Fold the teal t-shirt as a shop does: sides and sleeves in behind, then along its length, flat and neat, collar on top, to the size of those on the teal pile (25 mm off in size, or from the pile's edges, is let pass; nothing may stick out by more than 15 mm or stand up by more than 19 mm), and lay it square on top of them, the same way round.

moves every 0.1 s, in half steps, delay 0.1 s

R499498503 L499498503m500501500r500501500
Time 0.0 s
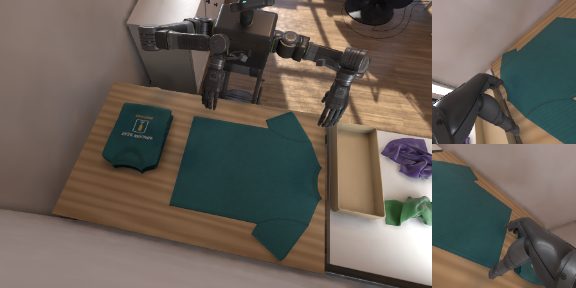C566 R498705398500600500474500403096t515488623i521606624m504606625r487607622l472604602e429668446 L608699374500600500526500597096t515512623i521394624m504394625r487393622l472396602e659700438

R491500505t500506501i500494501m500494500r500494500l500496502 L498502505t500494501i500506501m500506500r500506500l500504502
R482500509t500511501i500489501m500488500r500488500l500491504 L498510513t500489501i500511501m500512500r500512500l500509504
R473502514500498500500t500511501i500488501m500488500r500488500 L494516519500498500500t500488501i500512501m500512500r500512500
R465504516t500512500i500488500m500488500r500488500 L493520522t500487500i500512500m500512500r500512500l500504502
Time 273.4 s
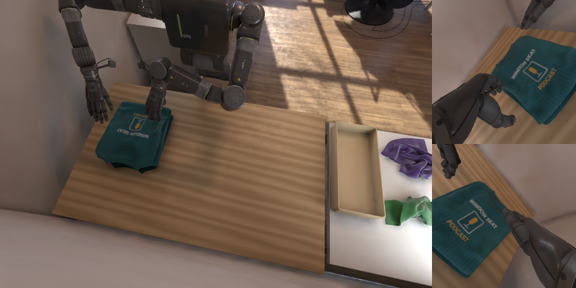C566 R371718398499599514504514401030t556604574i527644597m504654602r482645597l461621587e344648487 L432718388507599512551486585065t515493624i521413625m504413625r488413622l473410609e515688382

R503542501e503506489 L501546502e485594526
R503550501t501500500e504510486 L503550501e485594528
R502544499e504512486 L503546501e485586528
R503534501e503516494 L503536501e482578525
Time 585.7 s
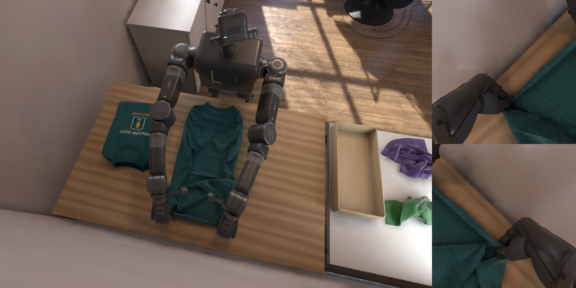C566 R445761277500600505498505400000t515536625i521550626m502550627r487547622l472549609e440708377 L506761264502600506537494593000t515458625i522450625m503450626r487453622l472451610e547713356

hold
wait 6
R499498507498502501500t504538481i497479490m503488493r500501500l500501500 L501498506498500501500t505466481i496520490m502509494r500499500l500499500
R499500507t502523490i499492496m502498496r499508501l499507501 L501500506t502482491i498508496m501499497r499491501l499493501
R501502506497502499500t500500498i500511501m502512499r499516501l499518501 L504504507497500499500t500506498i499491499m500487499r499484501l499482500
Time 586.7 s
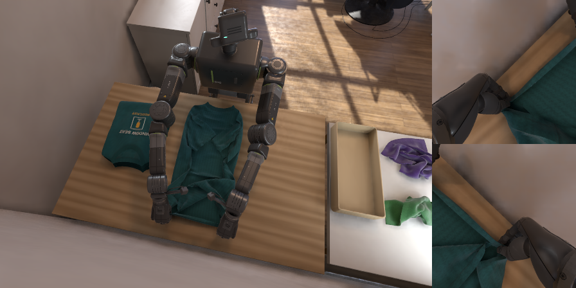C566 R445761277500600505496505400000t515536625i522550626m501550627r487547622l472550609e438708377 L506761264501600505537495593000t515457625i522450626m505450626r487453621l472450610e548715356

R504504507496504500500t499487499i499513499m501515499r500519500l500519500 L504504507496500500500t499519501i500483501m499482501r499481501l500479500
R500504509496506500500t499484500i499517499m502517499r501514500 L504506507t501521501i499480500m500485500r501489499l501489499
R502504508496504500500r501509499l501507499 L501504506496500502500m500491500r501491499l501493499
R501504506497504499500t500495500i500506500m501505500 L501502506t500505500i499495500m500497500
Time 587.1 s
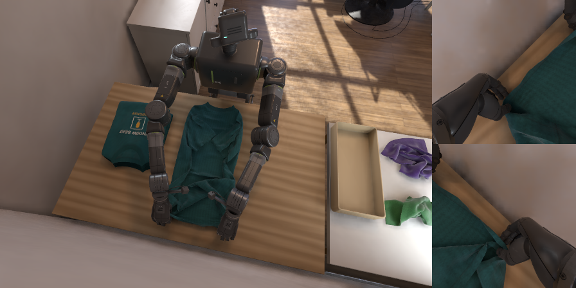C566 R445762277500600503494503400021t515528624i521563625m503565625r487566622l472568609e434709378 L507762265501600503537497593023t515471625i522435626m504433626r487435622l472431610e551718356

R503504505498504501500t500499500 L501504506496500502500
R502502504498504501500t500501500m500499500 L501504506t500499500m500501500r500499500
Rl500501500 Li500501500m500501500
R500500504497502499500 L502498504498500501500
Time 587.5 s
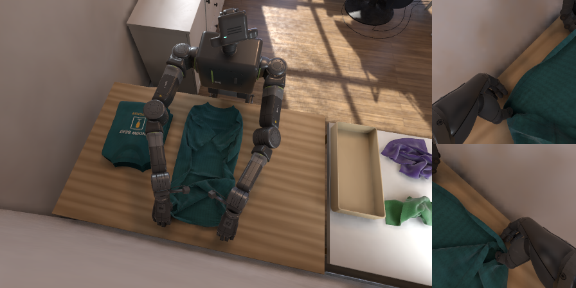C566 R445763277500600501491501400031t515524624i521570625m504570625r488570621l472571609e432709379 L507763265500600501537499593032t515476625i521430626m504430625r487430621l472428609e554722356

L500498504
hold
R502496504
hold
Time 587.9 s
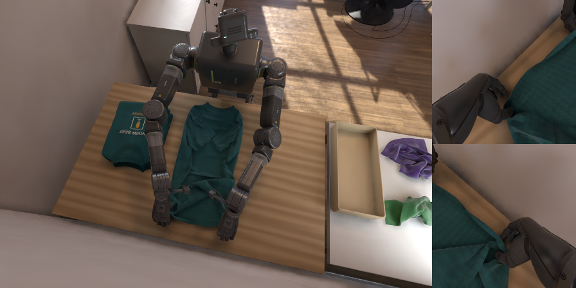C566 R445764277500600500490500400030t515525624i521570625m504570625r488570621l472572609e431709379 L507763265500600500537500593031t515476624i521430626m504431625r487430621l472428609e555722356

hold
R503496505
R503494505 L501496506
hold
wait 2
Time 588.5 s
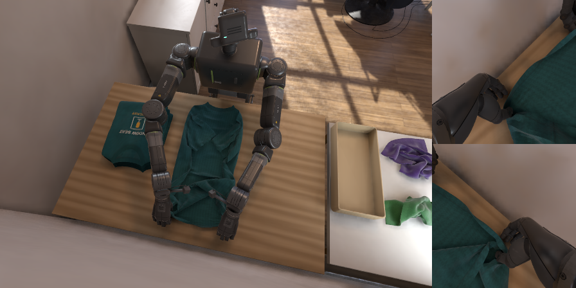C566 R445763278500600500490500400030t515525624i521570625m504570625r488570621l472572609e431709379 L507763265500600500537500593031t515476624i521430626m504431625r487430621l472428609e555723356

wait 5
R501484506 L503484505
R499470507 L504470507
R497460511500502500500 L506460508
R496458514 L508458511
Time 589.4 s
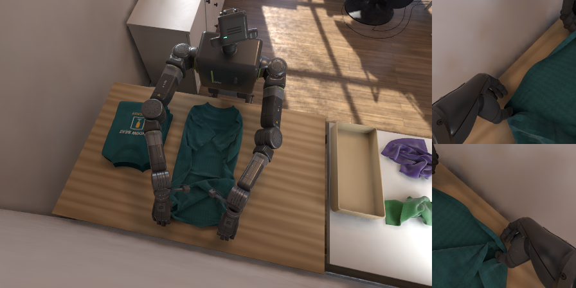C566 R445761278500600500490500400030t515525624i521570625m504570625r488570621l472572609e430708380 L507761266500600500537500593030t515476624i521430626m504431625r487430621l472428609e556722356

R497454515 L509456513502500499500
R498452517503500501500 L509452513504500498500
R495448521507498501500 L511448517506500499500
R496448522509498500500 L513446520508502498500
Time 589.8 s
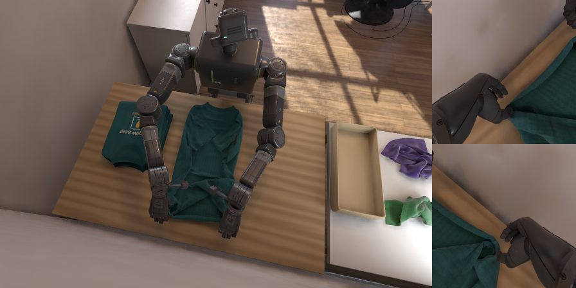C566 R444750281500600501489501401030t515525624i521570625m504570625r488570621l472572609e425701382 L509750268501600502537498593031t515476624i521430626m504431625r487430621l472428609e559718355

R496446527508498498500 L515448524507502496500
R496446531509496500500 L515446528507502496500
R496446536509496500500 L517448532510502497500e513472495
R498448539509496500500 L518446534510502497500
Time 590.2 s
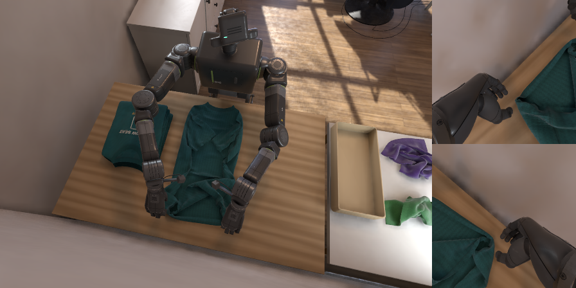C566 R443740286500600507491507401030t515525624i521570625m504570625r488570621l472572609e423696383 L511741272503600507537493592031t515476624i521430626m504431625r487430621l472428609e561715354

R497452542509496500500 L520450537509500495500
R499452541509496500500 L517452541507502496500
R498456544508496498500 L519458540507502496500
R498460544508496498500 L518462538508500498500
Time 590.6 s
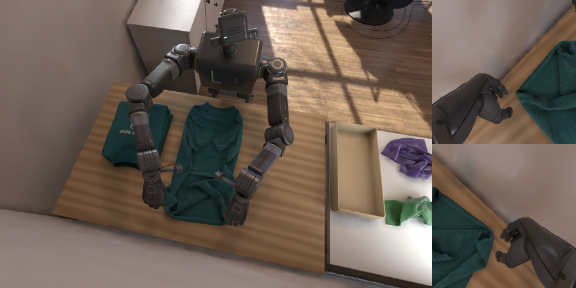C566 R443730294500599513494513401030t515525624i521570625m504570625r488570621l472572609e418691386 L515730280506599512538486591030t515476624i521430626m504431625r487430621l472428609e565711353

R499466541509498500500 L517466536508500498500
R498470539507498501500 L517470536505502497500
R501474536504498500500 L515474533505502497500
R500478530504498500500 L512478527
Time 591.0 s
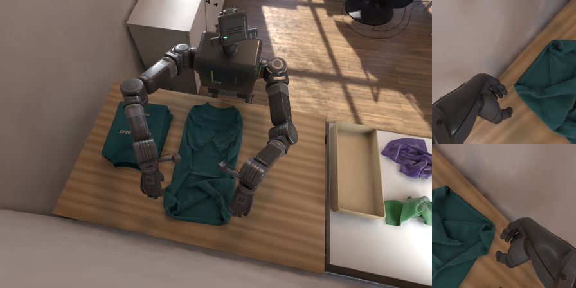C566 R443723303500598519496519402030t515525624i521570625m504570625r488570621l472572609e414687390 L519723288508598517539481590030t515476624i521430626m504431625r487430621l472428609e569710353

R500488518 L508486519
L502496508502500499500
R499498503
hold
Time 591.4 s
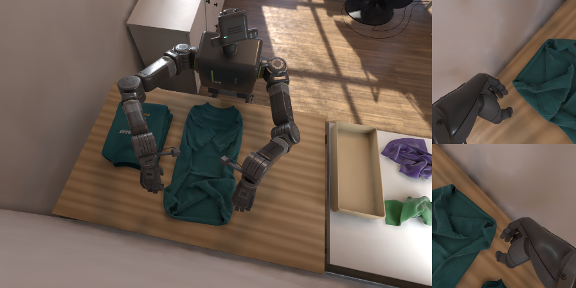C566 R442720307500598521497521402030t515525624i521570625m504570625r488570621l472572609e412686392 L521720292508598519539479590030t515476624i521430626m504431625r487430621l472428609e571709353

hold
hold
R504504495497502499500t500493500i500506500m500506500r500506500l500506500 L495506503498504501500t500505500i500495500m500495500r500495500l500495500
R508514489t500492500i500508500m500508500r500508500l500508500 L488514502497508504500t500511500i500490500m500489500r500489500l500489500
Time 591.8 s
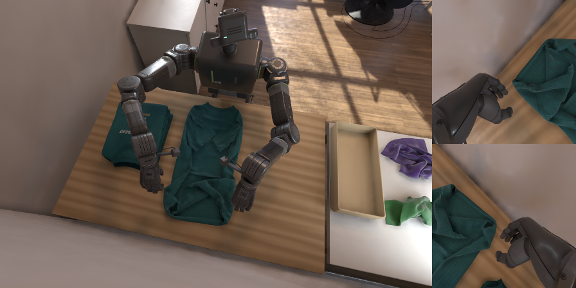C566 R442720307500598520497520402030t515524624i521570625m504570625r488570621l472572609e411686392 L520720292509598519539479590031t515476624i521430626m504431625r487430621l472428609e570709353

R508522485496504500500 L481522503497508504500t500512500i500488500m500488500r500488500l501491500
R509524482494504501500i500503500 L481524503496510502500l501494500
R510526481494504501500 L478528505496512502500l500496500
R510530481494506501500 L478530505496512502500l500497500
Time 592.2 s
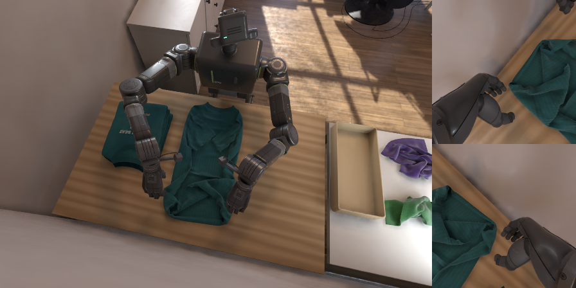C566 R444726303500599517495517402045t515517624i521577625m504577625r488578621l472580609e413688390 L516726292508598516546482587055t515488624i521418626m504418625r487418622l473418609e570713353

R510534481494506501500 L478534505495514503500
R510536481491506500500 L478536505496514505500
R511536483491508500500 L478538505496514505500
R509540484492508502500 L480538504496516505500
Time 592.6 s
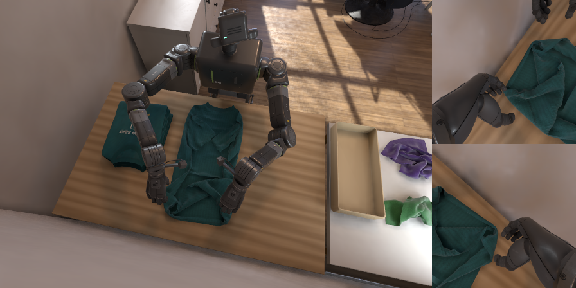C566 R446733298501599512490512401046t515517624i521577625m504577625r488578621l472580609e414691388 L511734292507599513555486583056t515489624i521418626m504418625r487417621l473415609e570719354

R510542485492506502500 L481542503493516504500
R510542488491506500500 L481544503493516504500
R509542491491508500500 L484544504495516503500
R505542493491508500500 L487542505496516505500
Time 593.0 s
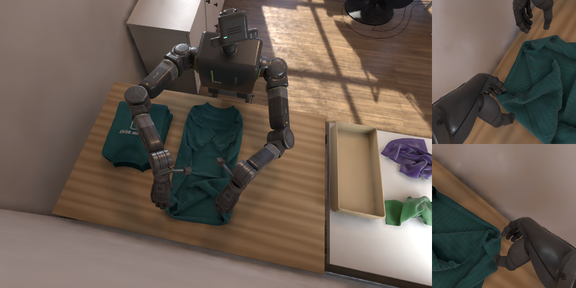C566 R448744294500600505484505401046t515517624i521577625m504577625r488578621l472580609e415697387 L506745292506600507566491575056t515489624i521418626m504418625r487417621l473415609e570727356

R505540497491506500500 L491542505496514505500e509524509
R504538500492506502500 L493540504496512505500
R505538502 L493538504
R504536500 L496538505
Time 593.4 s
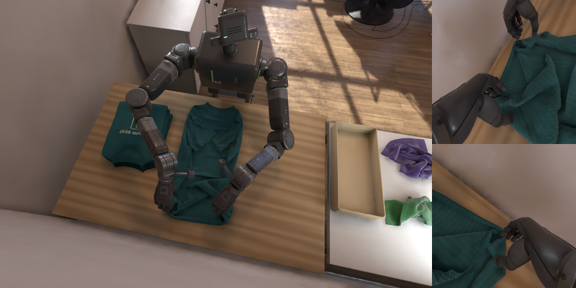C566 R449752293500600500480500402046t515517624i521577625m504577625r488578621l472580609e415700387 L504753292504600504572495569056t515489624i521418626m504418625r487417621l473415609e572731358

R504532500 L496534502
R503530501 L497532504
R502526504 L497526504
R502522504 L499520503
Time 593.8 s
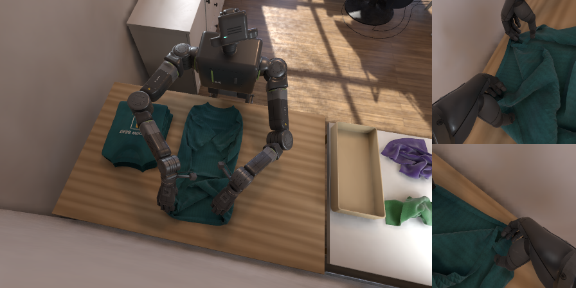C566 R450760293500600500480500402046t515517624i521577625m504577625r488578621l472580609e416705386 L504761293503600504572495569056t515489624i521418626m504418625r487417621l473415609e572736359

R501510502 L501512502
hold
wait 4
R498498501 L500496500
hold
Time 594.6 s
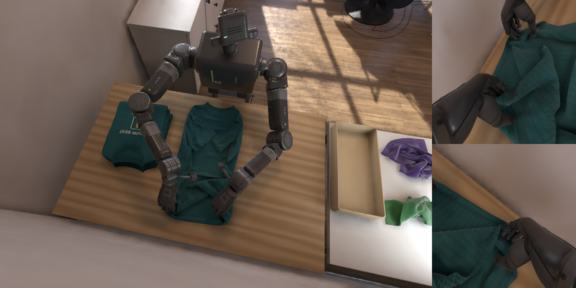C566 R450762293500600500480500402046t515517624i521577625m504577625r488578621l472580609e416705386 L504763293504600504572495569056t515489624i521418626m504418625r487417621l473415609e572737360

hold
R501498502
hold
Rt500503500i500497500m500498500r500497500l500496500 Lt500497500i500502500m500503500r500503500l500503500
Rt500505500i500495500m500495500r500495500l500494500 Lt500494500i500504500m500505500r500505500l500505500
Rt500505500i500495500 Lm500505500r500505500l500505500
Rt500504500i500495500m500496500r500495500l501494500 Lt500496500i500505500m500505500r500505500l500505500
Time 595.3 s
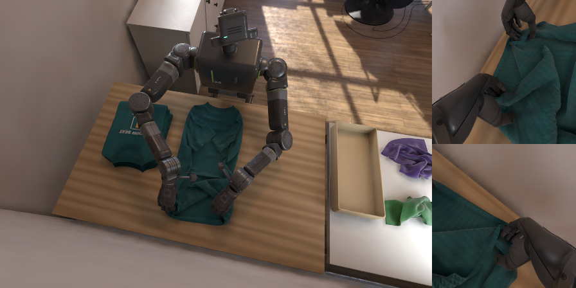C566 R450762293500600500480500402041t515519624i521575625m504575625r488576621l472576609e416705386 L504763293503600504572495569052t515486624i521419626m504420626r487420622l473418609e572737360

Rt500503500i500495500m500496500r500495500l501494500 Lt500496500i500506500m500505500r500505500l500505500
Rt500503500i500495500m500496500r500495500l500495500 Lt500496500i500506500m500505500r500505500l500505500
Rt500503500i500495500m500496500r500495500l500495500 Lt500496500i500507500m500505500r500505500l500505500
Rt500503500i500495500m500496500r500495500l500495500 Lt500496500i500507500m500505500r500505500l500505500
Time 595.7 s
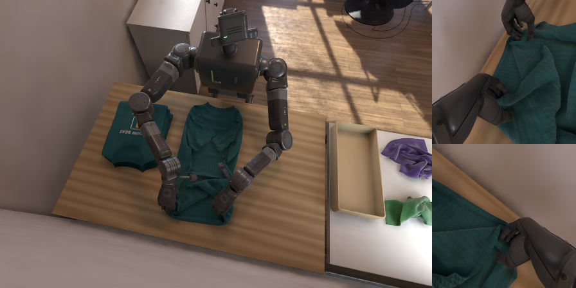C566 R450762293500600500480500402030t515524624i521568625m504569625r488569621l472569609e416705386 L504763293503600504572495569038t515481624i521427626m504427625r487427622l472425609e572737360

Rt500504500i500495500m500496500r500495500l500495500 Lt500496500i500507500m500505500r500505500l500505500
Rt500504500i500495500m500496500r500495500l500495500 Lt500496500i500507500m500505500r500505500l500505500
Rt500504500i500495500m500496500r500495500l500495500 Lt500495500i500507500m500506500r500505500l500505500
Rt500504500i500495500m500495500r500495500l500495500 Lt500495500i500507500m500506500r500505500l500505500
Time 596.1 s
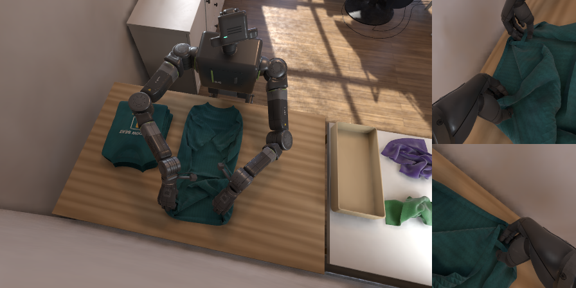C566 R450762293500600500480500402021t515527624i521562625m504565625r488563622l472563609e416705386 L504763293503600504572495569028t515477625i521435626m504433626r487432622l472431609e572737360

Rt500504500i500495500m500495500r500495500l500495500 Lt500495500i500508499m500506500r500505500l500505500
Rt500504500i500495500m500495500r500495500l500495500 Lt500495500i500508499m500506500r500505500l500505500
Rt500504500i500494500m500495500r500495500l500495500 Lt500495500i500507500m500506500r500505500l500505500
Rt500504500i500494500m500495500r500495500l500495500 Lt500495500i500505500m500506500r500505500l500505500
